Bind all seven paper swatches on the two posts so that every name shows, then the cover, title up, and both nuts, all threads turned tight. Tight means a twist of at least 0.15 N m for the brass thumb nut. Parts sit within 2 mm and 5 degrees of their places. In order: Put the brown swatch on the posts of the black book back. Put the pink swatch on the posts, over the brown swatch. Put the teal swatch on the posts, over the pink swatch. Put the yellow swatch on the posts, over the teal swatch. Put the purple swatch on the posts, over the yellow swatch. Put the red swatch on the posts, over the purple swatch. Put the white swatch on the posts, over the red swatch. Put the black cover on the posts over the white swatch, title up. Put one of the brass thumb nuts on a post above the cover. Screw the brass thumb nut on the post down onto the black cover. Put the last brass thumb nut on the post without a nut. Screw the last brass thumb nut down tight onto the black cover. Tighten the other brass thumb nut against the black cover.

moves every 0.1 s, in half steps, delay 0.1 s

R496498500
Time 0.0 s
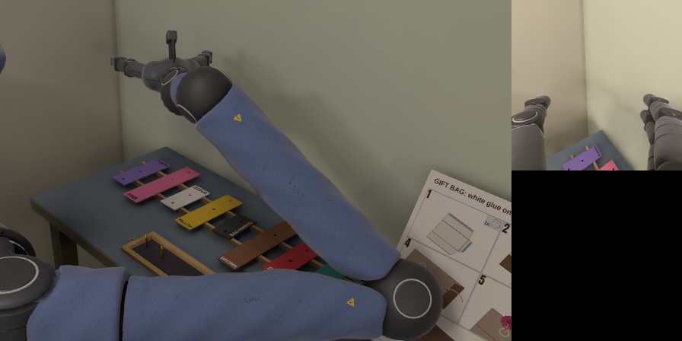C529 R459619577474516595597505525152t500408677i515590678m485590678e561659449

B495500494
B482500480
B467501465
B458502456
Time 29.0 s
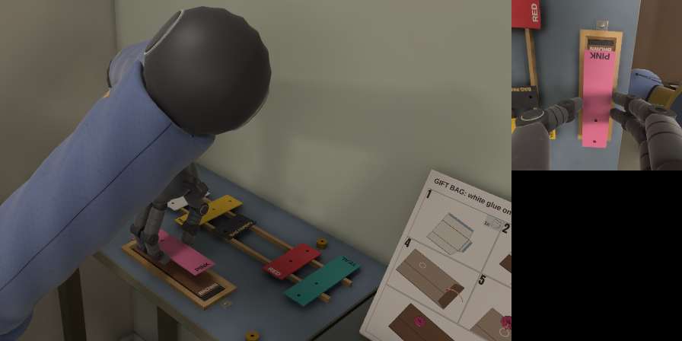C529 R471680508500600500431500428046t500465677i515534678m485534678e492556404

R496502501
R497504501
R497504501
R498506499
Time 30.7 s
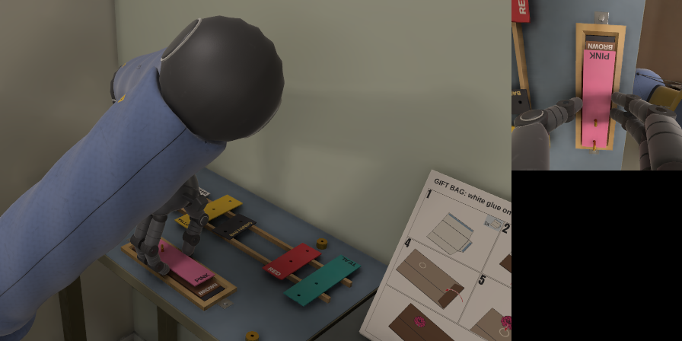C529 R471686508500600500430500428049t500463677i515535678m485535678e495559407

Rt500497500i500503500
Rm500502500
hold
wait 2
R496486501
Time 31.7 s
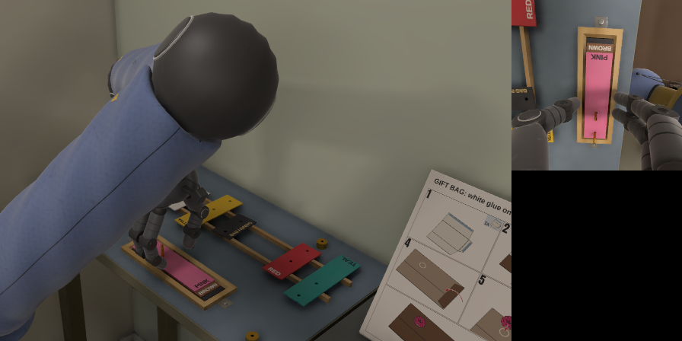C529 R471681508500600500431500428055t500461677i515538678m485538678e492556404

R527472496500480500500e494498479
R542480495500472500500e498502480
R551486494498466499500e500504483
R555490494498462499500e501504485
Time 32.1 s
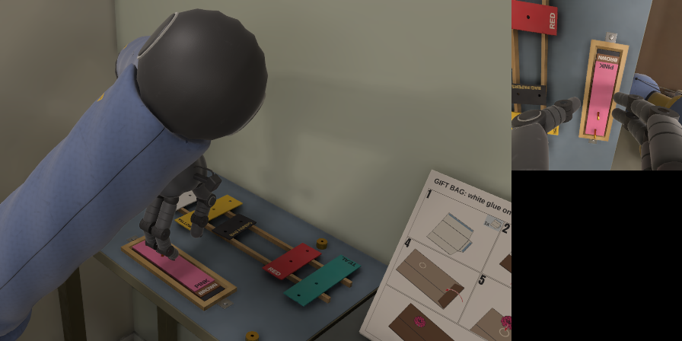C529 R478676507500600500443500418055t500461677i515538678m485538678e491556400

R557494494498460499500e507508486
R557496494501462498500e528526486
R555500494501462498500e534534486
R556498492498462499500
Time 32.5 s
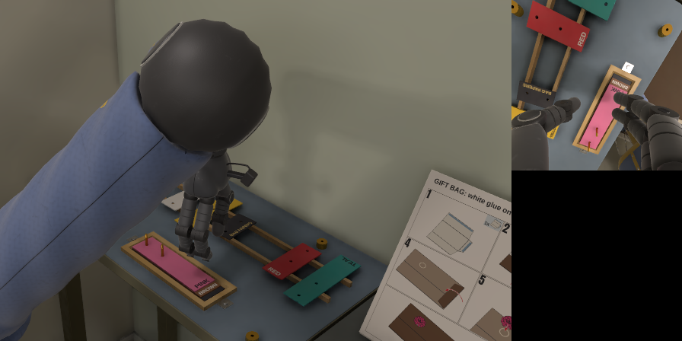C529 R490675505500600501468500405055t500461677i515538678m485538678e495560397

R556498492498462499500
R554496495499462497500
R555498494499462497500
R555498494501460498500
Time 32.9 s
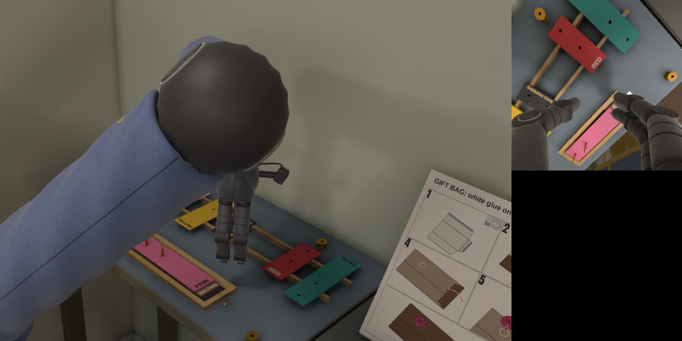C529 R503675504500600500496500400055t500461677i515538678m485538678e496562396

R555496494501462498500e513516492
R556496492501462498500e523526493
R557498494498462499500e522522499
R557500494498462499500e509510503
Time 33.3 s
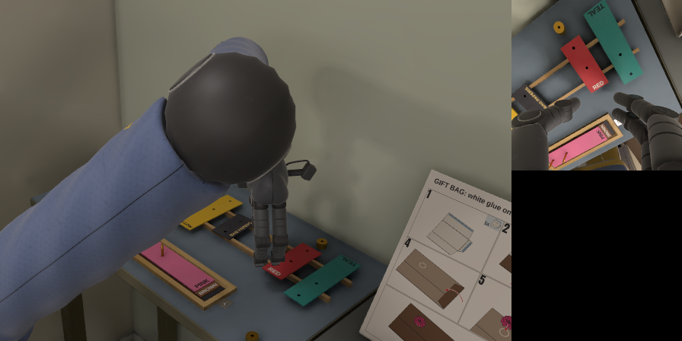C529 R516675502500600500525501403055t500461677i515538678m485538678e499565394

R555498494499462497500
R553496493501462498500
R553498493501462498500
R557508494500462500500
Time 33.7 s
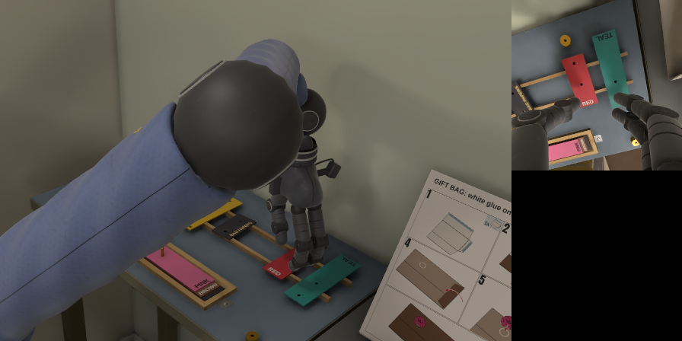C529 R528675501499600500551501414055t500461677i515538678m485538678e500566395

R554516495498462499500
R544528496499468497500e523522508
R528532497501478498500e535538497
R514522496e529534495
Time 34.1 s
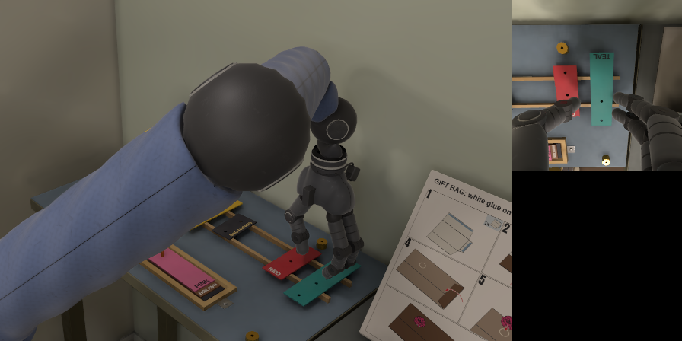C529 R539680500500600500571500429055t500461677i515538678m485538678e504570397

R504506499501496498500
hold
hold
hold
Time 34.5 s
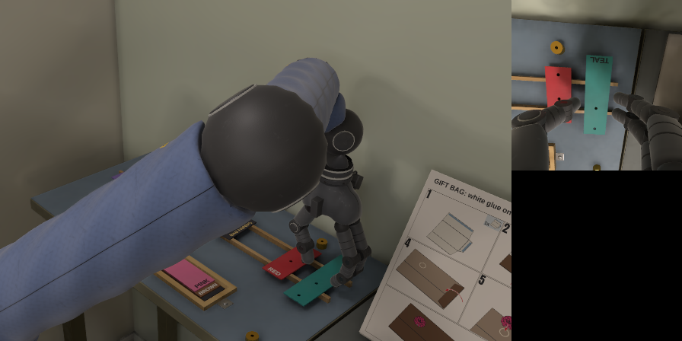C529 R540682499500600500573500432055t500461677i515538678m485538678e505571396

R498498499
hold
R498498499
hold
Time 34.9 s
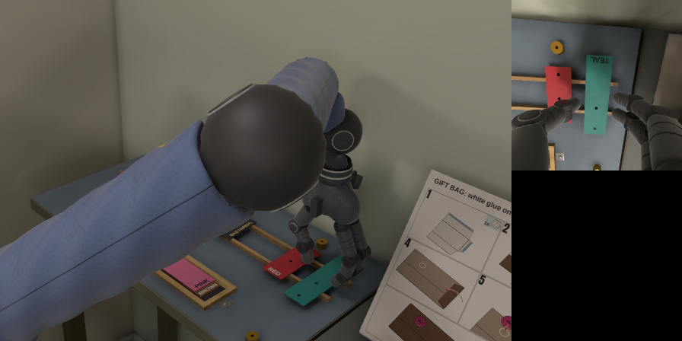C529 R541682499500600500573500432055t500461677i515538678m485538678e505571396

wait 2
R498500506
R499506508
R499514508
R499518504
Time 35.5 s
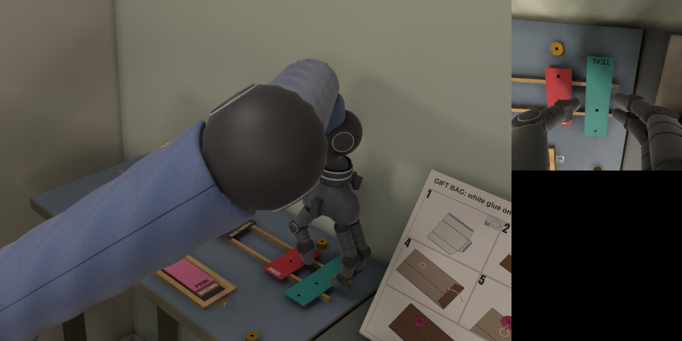C529 R541684500500600500573500432055t500461677i515538678m485538678e506572397

R498516499
R496514499
R496510501
R497504501
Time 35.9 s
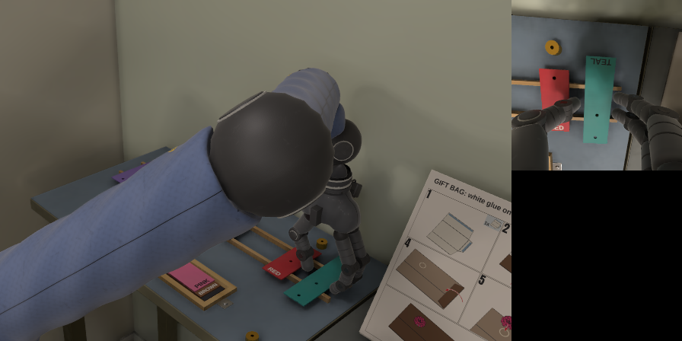C529 R541687500500600500573500432055t500461677i515538678m485538678e508574398

R497500501
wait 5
R497496501
hold
hold
hold
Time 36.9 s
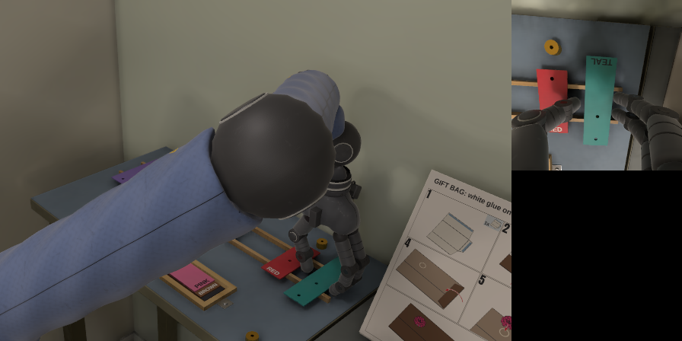C529 R541688500500600500573500432055t500461677i515538678m485538678e508574398

Rt500505500i500496500m500495500
hold
Rt500505500i500496500m500495500
Rt500505500i500496500m500495500
Rt500501500i500496500m500499500
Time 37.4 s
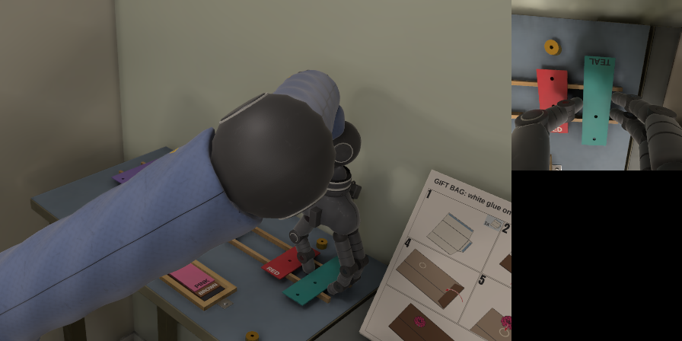C529 R541688500500600500573500432046t500465677i515534678m485534678e508574398

Ri500500501
Rt500501499i500501500m500499499
hold
hold
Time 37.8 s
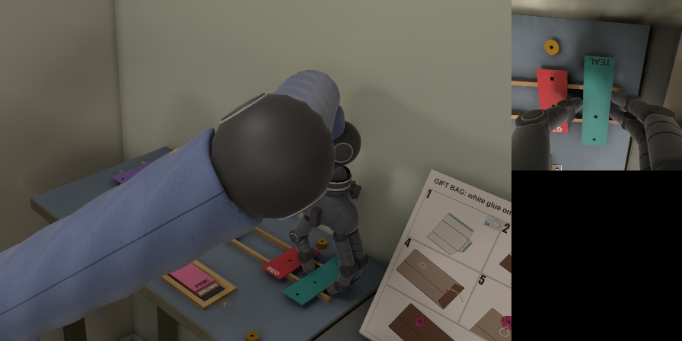C529 R541688500500600500573500432046t500465676i515534678m485534678e508574398

Rm500499500
Rt500501500
R497494501
R497490501
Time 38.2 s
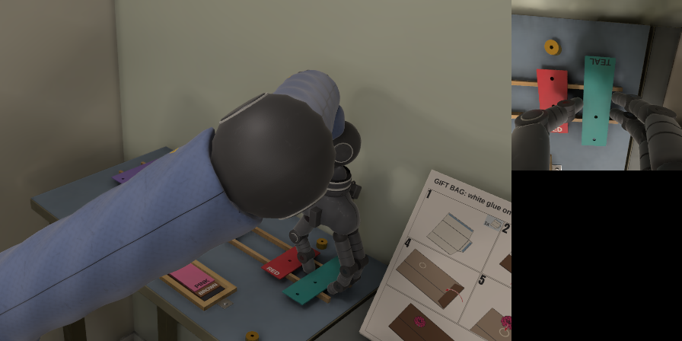C529 R541688500500600500573500432046t500465676i515535678m485534678e508574398

R497480501
R496470501
R487460500500506500500
R473454504500514500500
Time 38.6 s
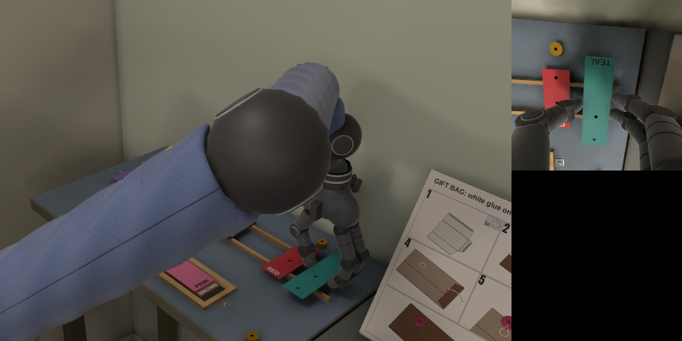C529 R540682500500600500572500430046t500465676i515535678m485534678e506572397

R459456507500524500500
R446464509498532499500
R440476507498538499500e491490497
R438486508500538500500e495496496
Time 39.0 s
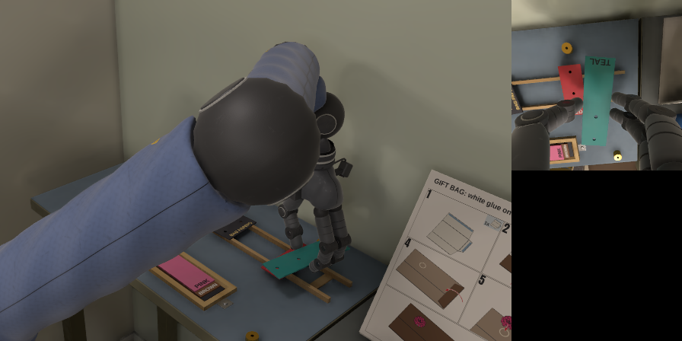C529 R530675502501600500555499416046t500465676i515535678m485534678e503569396

R438494508502538501500e502502494
R438496508499538502500
R438498508499538502500
R438498508500538500500
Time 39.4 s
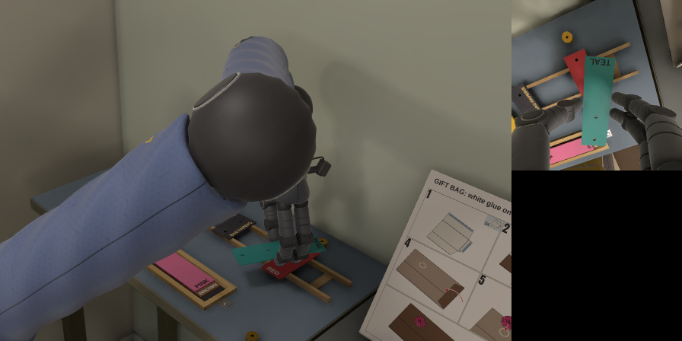C529 R517675503500600500529500404046t500465676i515535678m485534678e503568396

R439498506502538501500
R438498508502538501500
R438498508500538500500
R438498508499538502500e497498508
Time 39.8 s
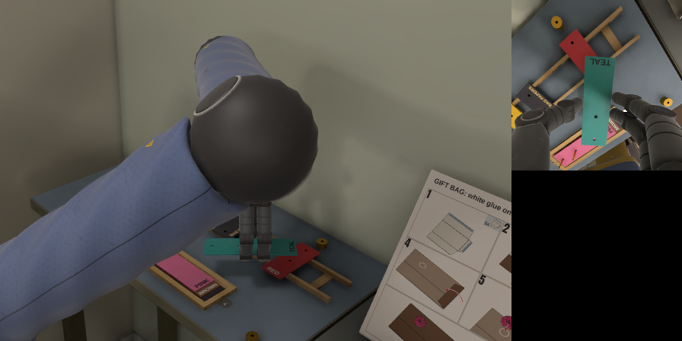C529 R504675505501600500501500400046t500465676i515535678m485534678e503569396

R436496508499538502500
R438496508502538501500
R438498508502538501500
R438500508499538502500
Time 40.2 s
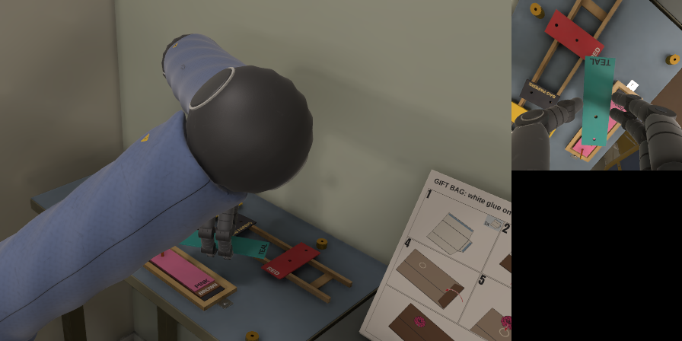C529 R491675506501600500473500404046t500465676i515535678m485534678e502568398

R438498508499538502500
R437498510502538501500e498496512
R438502508502538501500
R438506508500538500500
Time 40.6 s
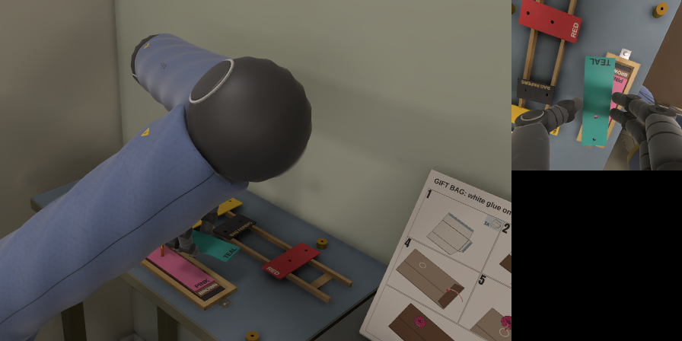C529 R478675508501600500447500415046t500465676i515535678m485534678e502566402

R444514508499534502500
R456522506499526502500
R472520503501516503500
hold
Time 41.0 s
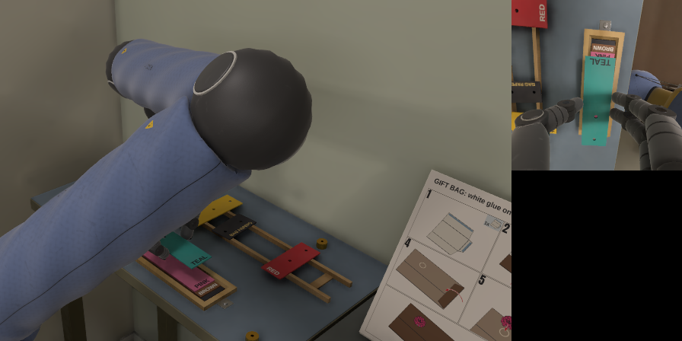C529 R469679509500600500432500427046t500465676i515535678m485534678e503567407

R496500501500502500500
hold
R497498501500500500500
R499500502
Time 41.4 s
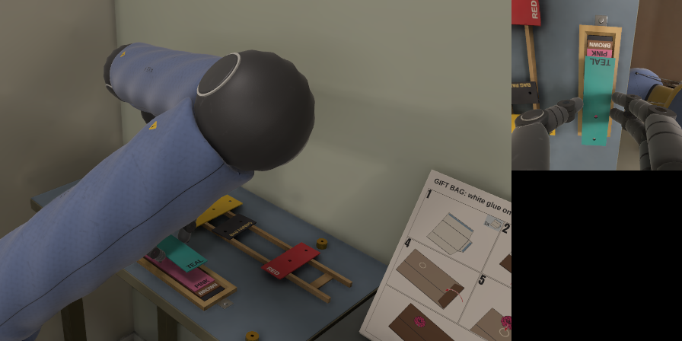C529 R469679509500600500431500428046t500465676i515535678m485534678e503567407

R500504500500498500500
R498506499
R497506501
R497504501
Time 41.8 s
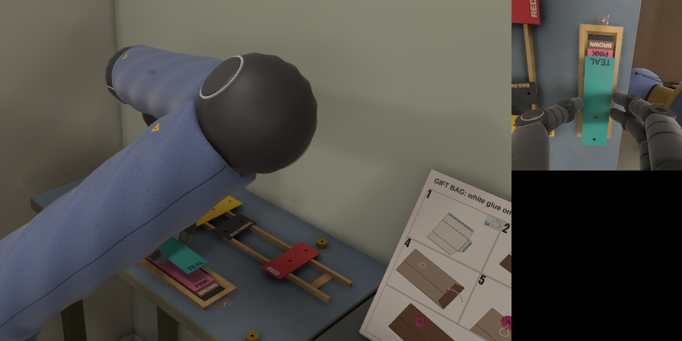C529 R469681509500600500432500427046t500465676i515535678m485534678e504568408

R497504501
R498506499e501502496
R498508499
R497508501
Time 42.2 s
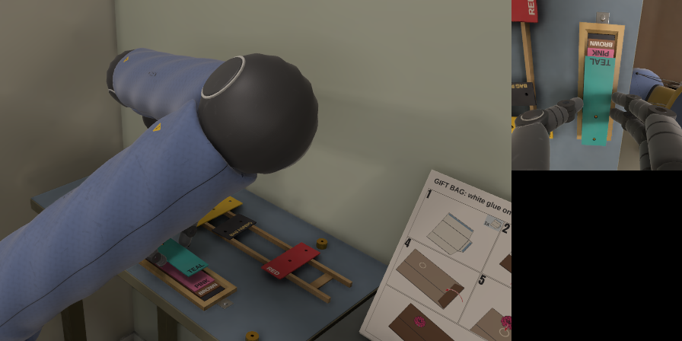C529 R469683509500600500431500427046t500465676i515535678m485534678e504568408

R496512501
R496512501
R498510499
R497506501
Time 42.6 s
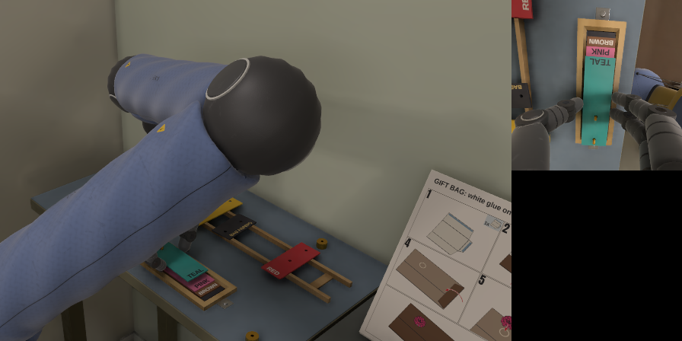C529 R469685509500600500432500427046t500465676i515535678m485534678e505570409

R497502501
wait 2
Rm500499500
Rt500499500m500499500
Rt500498500i500502500m500502500
Rt500497500i500503500m500503500
